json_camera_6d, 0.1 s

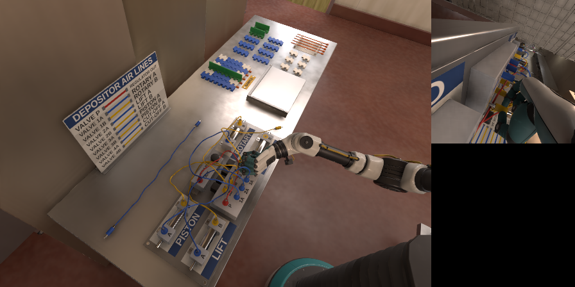R 85 67 905, -91 -10 40, -33 77 -54, 2, tips 17 34 106, 18 57 108, 7 45 63, -10 43 56, -22 41 51. Base. Camera 1688, 7 -58 -81
{"arm": {"position": [0.085, 0.067, 0.905], "rotation": [0.251, 0.627, 0.737, -0.328, 0.772, -0.545], "gripper": 0.002, "thumb": [0.017, 0.034, 0.106], "index": [0.018, 0.057, 0.108], "middle": [0.007, 0.045, 0.063], "ring": [-0.010, 0.043, 0.056], "little": [-0.022, 0.041, 0.051]}, "base": [0.000, 0.000, 0.000]}

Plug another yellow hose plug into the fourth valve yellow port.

{"arm": {"position": [0.089, 0.063, 0.904], "rotation": [0.237, 0.648, 0.724, -0.327, 0.755, -0.569], "gripper": 0.000, "thumb": [0.018, 0.043, 0.102], "index": [0.020, 0.048, 0.103], "middle": [0.007, 0.044, 0.064], "ring": [-0.010, 0.043, 0.056], "little": [-0.022, 0.041, 0.052]}, "base": [0.000, 0.000, 0.000]}
